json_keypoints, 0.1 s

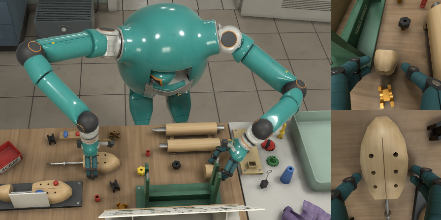R 433 -335 24, 0 0 -100, 100 -9 0, 97, tips 0 -58 146, 12 57 147, -12 56 146. L 533 100 44, 10 -64 -76, -99 0 -13, 60, tips 0 39 146, 12 -38 146, -12 -38 146. Base. Camera 1357 -287 1408, -63 14 -77, 17 98 5
{"right": {"points": [433.0, -334.2, 144.2, 375.1, -329.1, 23.9, 491.8, -340.2, 24.4], "thumb": [0.0, -57.8, 145.5], "index": [11.5, 56.6, 146.8], "middle": [-11.5, 56.4, 146.4]}, "left": {"points": [521.4, 177.4, 134.6, 494.0, 100.2, 38.4, 572.8, 100.2, 48.7], "thumb": [0.0, 38.9, 145.5], "index": [11.5, -37.7, 146.5], "middle": [-11.5, -37.7, 146.5]}, "base": [0.0, 0.0, 0.000]}

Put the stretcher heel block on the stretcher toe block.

{"right": {"points": [432.8, -334.5, 144.3, 374.8, -329.3, 24.1, 491.8, -340.5, 24.6], "thumb": [0.0, -58.0, 145.1], "index": [11.5, 56.6, 146.2], "middle": [-11.5, 56.8, 146.3]}, "left": {"points": [522.5, 167.7, 124.1, 495.0, 90.4, 27.8, 574.3, 90.5, 38.3], "thumb": [0.0, 39.5, 145.5], "index": [11.5, -38.0, 146.5], "middle": [-11.5, -38.0, 146.5]}, "base": [0.1, 0.1, 0.000]}
